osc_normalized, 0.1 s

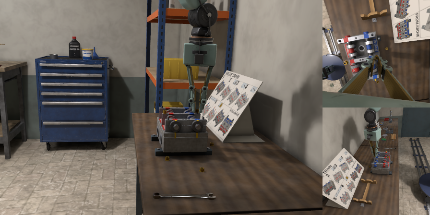R 212 -829 170, 0 -1 -100, -31 -95 1, 12. Base. Camera -879 -543 427, 96 -13 -23, -12 -99 3

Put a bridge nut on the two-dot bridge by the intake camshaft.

[0.006, 0.009, 0.000, 0.004, -0.001, -0.235, 1.00, 0.000, 0.000, 0.000]
